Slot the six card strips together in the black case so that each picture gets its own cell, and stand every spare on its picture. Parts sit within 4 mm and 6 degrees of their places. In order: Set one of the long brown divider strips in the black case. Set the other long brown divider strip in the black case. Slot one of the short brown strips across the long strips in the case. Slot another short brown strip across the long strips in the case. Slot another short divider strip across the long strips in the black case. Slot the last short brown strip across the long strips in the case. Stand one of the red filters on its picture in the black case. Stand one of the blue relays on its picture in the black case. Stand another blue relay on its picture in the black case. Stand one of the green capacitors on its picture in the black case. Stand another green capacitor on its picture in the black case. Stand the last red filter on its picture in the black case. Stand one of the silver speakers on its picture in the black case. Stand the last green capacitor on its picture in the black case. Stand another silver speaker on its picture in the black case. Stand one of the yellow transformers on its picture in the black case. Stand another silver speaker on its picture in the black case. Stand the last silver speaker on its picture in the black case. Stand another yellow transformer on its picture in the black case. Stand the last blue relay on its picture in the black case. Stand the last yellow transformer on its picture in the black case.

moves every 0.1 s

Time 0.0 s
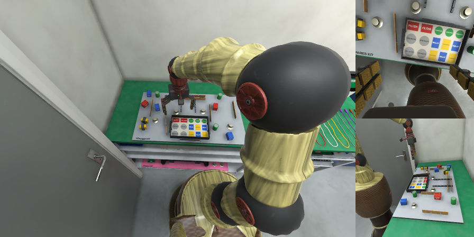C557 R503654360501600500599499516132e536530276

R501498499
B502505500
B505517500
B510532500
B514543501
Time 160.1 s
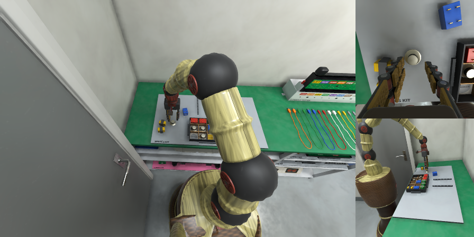C557 R495698375502600499600498495042e523552306

R497499502
hold
hold
hold
R501505499
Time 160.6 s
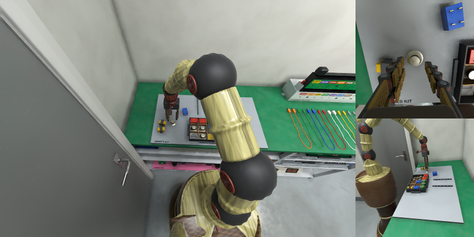C557 R494698376501600500600499495042e522553307

R501511499
R501518499
R501521500
R501516499
R501505500501500500476
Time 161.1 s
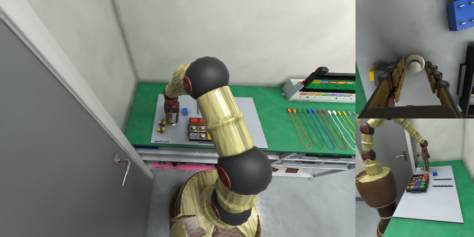C557 R494707375501600500600499495042e521557311

R502500499
R502500498
R501500499
hold
hold
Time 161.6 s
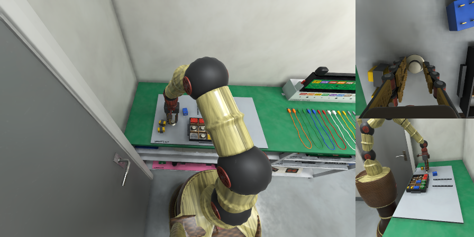C557 R494708375501600500600499495030e520558311

hold
hold
hold
R501496499500500500493
R501491499500500500504
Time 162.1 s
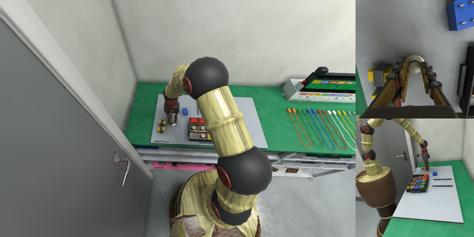C557 R494707375501600500600499495024e521558311

R501480499
R501470499
R502463498
R505463496
R513471490
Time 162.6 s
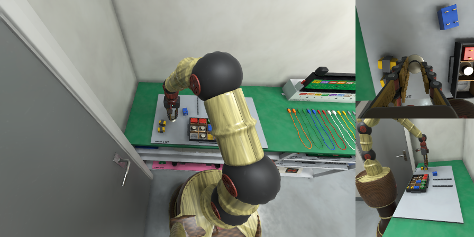C557 R495691374501600500600499495024e524550304

R523482483
R536493474
R545500466
R550505461
R550508462
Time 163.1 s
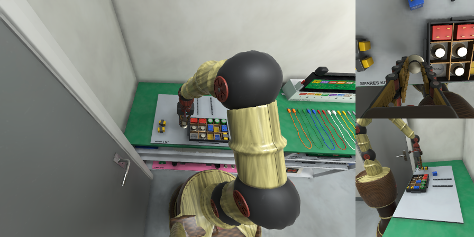C557 R516690359500600501600500495024e534542292

R546508466
R538507472
R525504481
R513501490
R505499497
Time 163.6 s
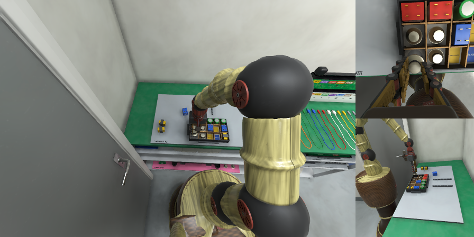C557 R529693348501600500600499495024e540540285

hold
R501499499
hold
hold
hold
R501503499
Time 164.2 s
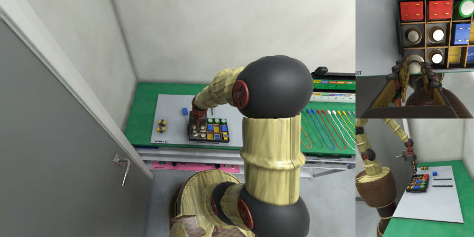C557 R530693348501600500600499495024e540540285

R501508500
R501518500
R501525500
R501524500
R501517500
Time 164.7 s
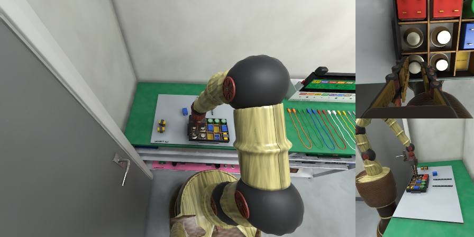C557 R530704348501600499600499495024e539545293

R501509498
R501502498500500500510
R501499499500500500504
hold
hold
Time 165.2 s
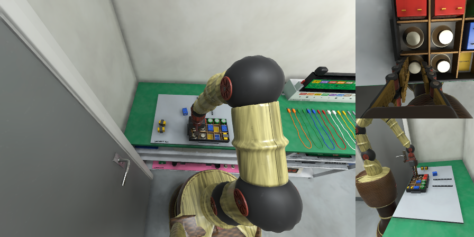C557 R529706348501600500600499495024e538547295

hold
hold
hold
hold
R500496499
R500491499
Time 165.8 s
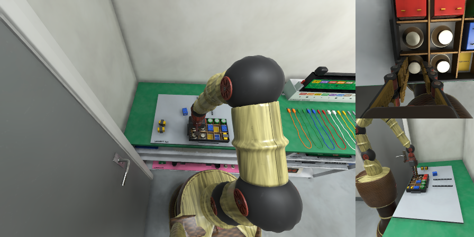C557 R529706348501600500600499495028e538546295

R500481499
R499472499500499500509
R492470500
R482474503500499500500
R465484507499497500500
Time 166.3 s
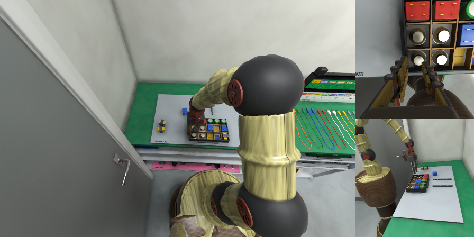C557 R525694349501600500600499496029e538541287

R451493511499496501500
R442500512500495501500
R438502512500495501500
R437505511500495501500
R438507511500495501500
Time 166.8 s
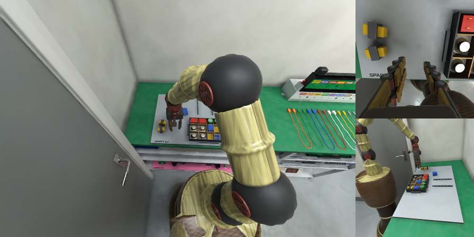C557 R495694356502600500600498504037e525545293

R445508510500496501500
R454507509500496502500
R470505505
R485502502501499502500
R496499500
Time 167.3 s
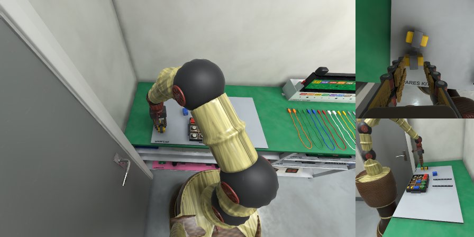C557 R475698359501600500599499510037e515551299

hold
hold
hold
R501502500
R501506500
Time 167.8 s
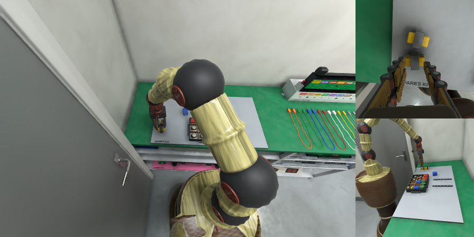C557 R474698360501600500600499510037e514551299

R502510500
R501511500
R501508499
R501502498500500500476
R502500498
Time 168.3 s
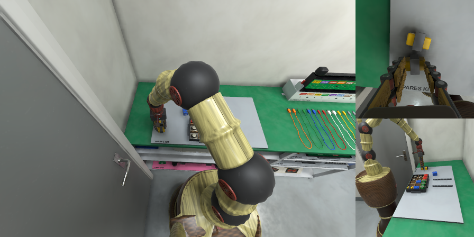C557 R474703360501600500600499510037e513554301

R502500499
hold
hold
hold
hold
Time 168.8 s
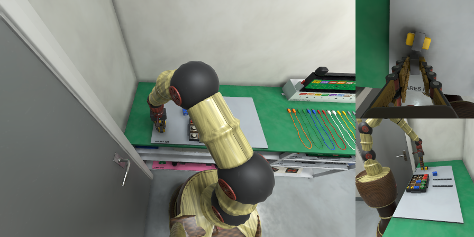C557 R475704360501600500600499510020e512554302

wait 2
R501498499500500500493
R501498499500500500504
R501496499
R501491499
R501481499
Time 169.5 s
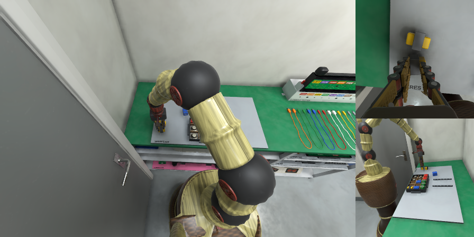C557 R475702360501600500600499510020e513553301

R501471499
R502463499500499500500
R505461498500498500500
R516469497500493500500
R529479495500487500500
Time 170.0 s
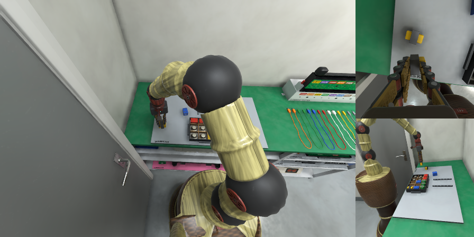C557 R479685359500600500598499517020e519545293

R544488493500480500500
R555495491500474500500
R560498490500471500500
R562499490500470499500
R562499489500470499500
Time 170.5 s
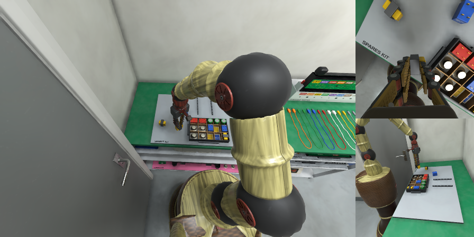C557 R508684355499600500578501562020e532539285

R562500489500470499500
R563501489500470498500
R563503489500470498500
R562506490500470499500
R561508490500470499500
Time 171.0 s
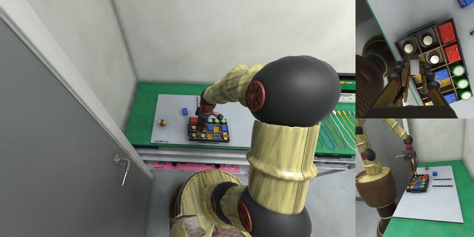C557 R540686349498600499534501594020e544537281

R555507491500474498500
R546506493500478498500
R530503495500485498500
R515501497500493499500
R505499498500497499500
